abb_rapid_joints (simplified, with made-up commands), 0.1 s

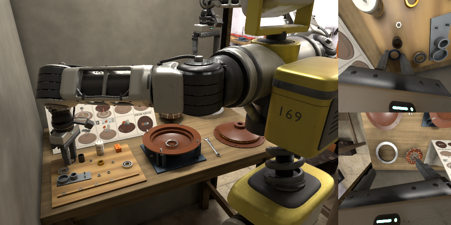R joints 127 39 -122 81 -62 88 -146, 501 -250 312, 1 0 -100, 0 100 0, 110. L joints 88 43 -122 61 -74 60 -121, 527 371 20, 0 0 -100, -70 71 0, 32. Torso joints 431. Base. Camera -274 535 542, 72 -54 -42, -61 -80 -1
T_ROB_R: MoveAbsJ [126.5,38.9,-121.7,81.2,-61.9,87.9,-146.0], v10, fine, tool0;
T_ROB_R: g_MoveTo 110.0;
T_ROB_L: MoveAbsJ [88.0,43.4,-122.0,61.3,-73.8,60.4,-121.5], v10, fine, tool0;
T_ROB_L: g_MoveTo 31.7;
Set_torso [430.8];
Set_base [0.0,0.0,0.0];

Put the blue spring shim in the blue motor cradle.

T_ROB_R: MoveAbsJ [126.6,39.0,-121.7,81.3,-61.9,87.8,-145.9], v10, fine, tool0;
T_ROB_L: MoveAbsJ [89.8,44.2,-122.1,63.4,-74.3,61.4,-120.4], v100, fine, tool0;
T_ROB_L: g_MoveTo 30.1;
Set_base [-0.1,0.0,0.0];
